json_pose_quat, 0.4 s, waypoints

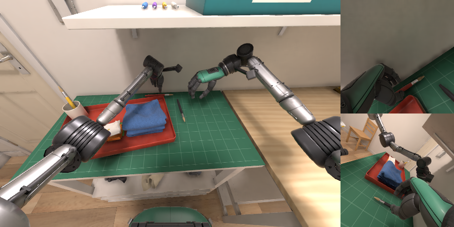R 578 -122 136, -1 26 -97, -11 96 26, 25, tips 15 26 124, 21 67 126, 4 67 125, -13 67 121, -28 70 109. L 729 59 76, 9 1 -100, -99 -7 -9, 24, tips 15 -27 124, 21 -66 126, 4 -66 125, -13 -67 122, -27 -69 109. Base. Head 0 36. Camera 170 0 456, 68 0 -73, 0 -100 0
{"right": {"position": [0.578, -0.122, 0.136], "rotation": [0.001, -0.053, 0.990, 0.129], "gripper": 0.025, "thumb": [0.015, 0.026, 0.124], "index": [0.021, 0.067, 0.126], "middle": [0.004, 0.067, 0.125], "ring": [-0.013, 0.067, 0.121], "little": [-0.028, 0.070, 0.109]}, "left": {"position": [0.729, 0.059, 0.076], "rotation": [0.035, -0.732, 0.680, -0.032], "gripper": 0.024, "thumb": [0.015, -0.027, 0.124], "index": [0.021, -0.066, 0.126], "middle": [0.004, -0.066, 0.125], "ring": [-0.013, -0.067, 0.122], "little": [-0.027, -0.069, 0.109]}, "base": [0.000, 0.000, 0.000], "head": [0.001, 0.628]}

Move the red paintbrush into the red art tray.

{"right": {"gripper": 0.026, "middle": [0.004, 0.068, 0.125]}, "left": {"position": [0.742, 0.054, 0.046], "rotation": [0.018, -0.733, 0.680, -0.020], "index": [0.021, -0.066, 0.125]}}
